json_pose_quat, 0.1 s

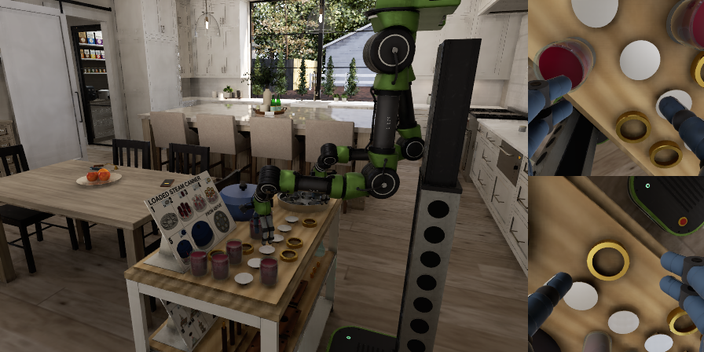R 348 -189 949, -1 1 -100, -71 71 2, 76, tips 0 -47 146, 12 46 147, -12 46 147. L 442 280 959, -1 2 -100, 71 -71 -2, 76, tips 0 47 146, 12 -46 147, -12 -46 147. Base. Camera 16 1293 1516, 36 -88 -29, -92 -38 0
{"right": {"position": [0.348, -0.189, 0.949], "rotation": [0.003, 0.382, -0.924, -0.009], "gripper": 0.076, "thumb": [0.000, -0.047, 0.146], "index": [0.012, 0.046, 0.147], "middle": [-0.012, 0.046, 0.147]}, "left": {"position": [0.442, 0.280, 0.959], "rotation": [0.011, -0.923, -0.384, 0.002], "gripper": 0.076, "thumb": [0.000, 0.047, 0.146], "index": [0.012, -0.046, 0.147], "middle": [-0.012, -0.046, 0.147]}, "base": [0.000, 0.000, 0.000]}

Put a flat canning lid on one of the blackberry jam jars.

{"right": {"position": [0.348, -0.190, 0.949], "gripper": 0.077, "thumb": [0.000, -0.048, 0.146]}, "left": {"position": [0.457, 0.270, 0.940], "rotation": [0.011, -0.930, -0.368, 0.002], "thumb": [0.000, 0.048, 0.146]}}
